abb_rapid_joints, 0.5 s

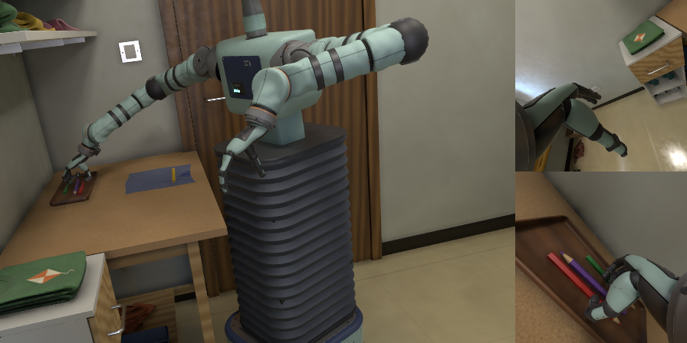R joints 23 75 -39 69 72 -36 42, 476 -601 25, 0 -1 -100, 92 -40 0, 22, tips 13 15 91, 14 64 92, 5 37 63. L joints -7 100 5 127 82 -59 64, 407 385 225, 0 0 -100, -100 0 0, 81, tips 13 10 103, 18 -89 104, 3 -89 105. Torso joints 273. Base. Camera 904 1110 534, -56 -76 -32, -78 62 -11
T_ROB_R: MoveAbsJ [22.9,74.6,-38.9,68.9,71.7,-35.8,41.7], vmax, fine, tool0;
T_ROB_R: g_MoveTo 22.2;
T_ROB_R: Set_thumb [13.4,15.3,90.7];
T_ROB_R: Set_index [13.7,63.6,91.8];
T_ROB_R: Set_middle [5.2,36.5,62.6];
T_ROB_L: MoveAbsJ [-7.0,99.8,4.9,126.6,82.4,-58.6,63.5], vmax, fine, tool0;
T_ROB_L: g_MoveTo 80.6;
T_ROB_L: Set_thumb [12.7,10.3,103.3];
T_ROB_L: Set_index [17.8,-89.0,104.3];
T_ROB_L: Set_middle [3.5,-89.5,105.3];
Set_torso [273.3];
Set_base [0.0,0.0,0.0];

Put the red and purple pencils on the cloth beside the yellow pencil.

T_ROB_R: MoveAbsJ [23.2,72.2,-39.5,65.7,71.7,-33.6,38.5], vmax, fine, tool0;
T_ROB_R: g_MoveTo 15.5;
T_ROB_R: Set_thumb [14.4,20.0,90.5];
T_ROB_R: Set_index [14.7,56.5,91.6];
T_ROB_R: Set_middle [5.1,36.2,61.9];
